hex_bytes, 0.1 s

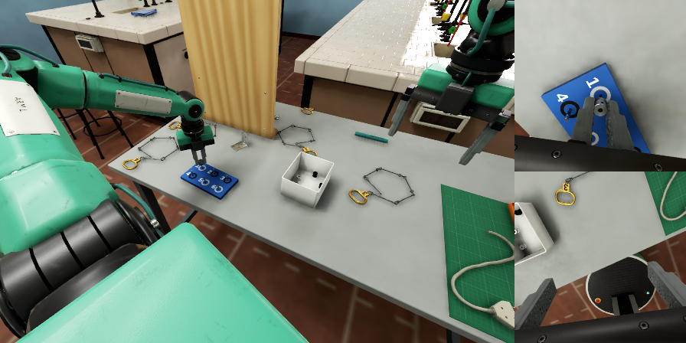R 310 254 340, 0 100 0, 72 0 -69, 110. L -200 539 613, 0 100 -1, 94 0 35, 15. Camera 589, 0 70 72, 100 0 0

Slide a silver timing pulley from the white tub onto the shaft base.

8008008008008008000007FE800835800800800FFF
